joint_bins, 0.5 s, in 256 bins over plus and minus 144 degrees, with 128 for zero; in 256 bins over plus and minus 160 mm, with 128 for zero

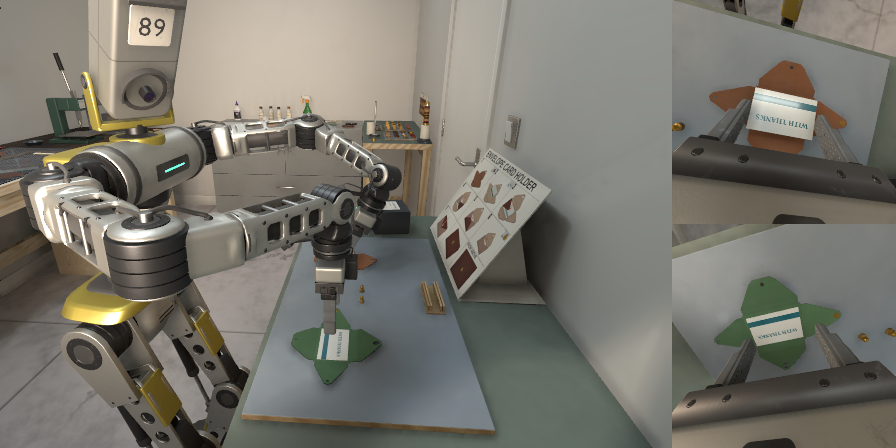R joints 90 34 -92 94 -91 88 -126, 470 -135 73, 0 0 -100, -10 99 0, 80. L joints 96 30 -111 73 -60 93 -136, 448 178 57, -44 -5 -90, -10 100 0, 85. Torso joints 421. Base. Camera 581 -729 494, -16 91 -38, 98 17 0

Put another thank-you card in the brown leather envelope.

128 128 128 128 128 128 128 186 128 128 127 128 128 127 128 192 128 128 128 128
